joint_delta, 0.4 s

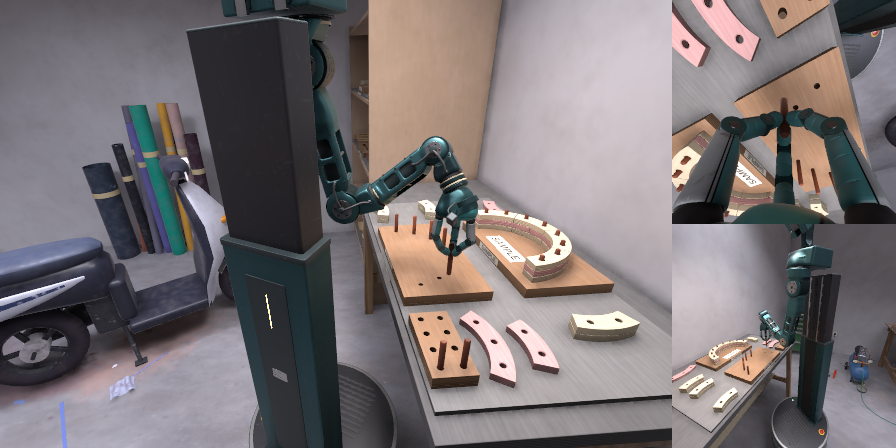R joints 75 6 123 -27 -97 -149, 123 -350 155, -1 0 -100, 45 89 -1, 6, tips 0 -11 151, 10 6 151, -10 6 151. Torso joints 765. Base. Camera -622 -445 573, 79 44 -43, 47 -88 -5

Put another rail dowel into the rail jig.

R367518478507500508501t500517490i478487484m522487484 B500500500
